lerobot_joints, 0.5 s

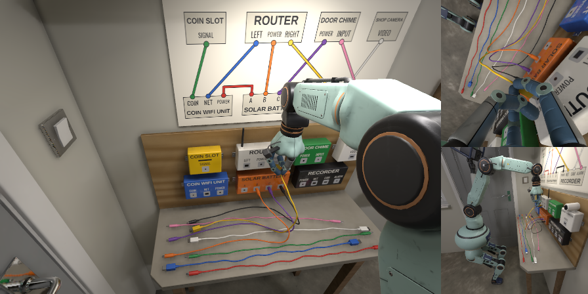R joints 7 18 76 2 73 -6, 525 -58 1002, 2 0 -100, 100 -1 2, 12, tips 0 28 102, 6 2 144, -6 2 144. Torso joints 159. Base. Head -8 34. Camera 69 198 1428, 82 -11 -56, -13 -99 0
{"j1.pos": 6.8, "j2.pos": 18.5, "j3.pos": 76.4, "j4.pos": 1.8, "j5.pos": 72.9, "j6.pos": -6.3, "grip.pos": 8, "thumb_x.pos": 0.0, "thumb_y.pos": 28.3, "thumb_z.pos": 102.5, "index_x.pos": 6.3, "index_y.pos": 2.1, "index_z.pos": 144.3, "middle_x.pos": -6.2, "middle_y.pos": 1.9, "middle_z.pos": 144.3, "t1.pos": 159.4, "forward.pos": 0.0, "left.pos": 0.0, "turn_left.pos": 0.0, "pan.pos": -7.5, "tilt.pos": 34.1}

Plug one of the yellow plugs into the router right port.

{"j1.pos": 6.8, "j2.pos": 20.6, "j3.pos": 74.5, "j4.pos": 0.3, "j5.pos": 72.2, "j6.pos": -6.9, "grip.pos": 14, "thumb_x.pos": 0.0, "thumb_y.pos": 28.4, "thumb_z.pos": 102.4, "index_x.pos": -12.8, "index_y.pos": 1.4, "index_z.pos": 132.9, "middle_x.pos": 13.6, "middle_y.pos": 2.2, "middle_z.pos": 132.9, "t1.pos": 159.4, "forward.pos": 0.2, "left.pos": 0.0, "turn_left.pos": 0.0, "pan.pos": -7.5, "tilt.pos": 34.2}
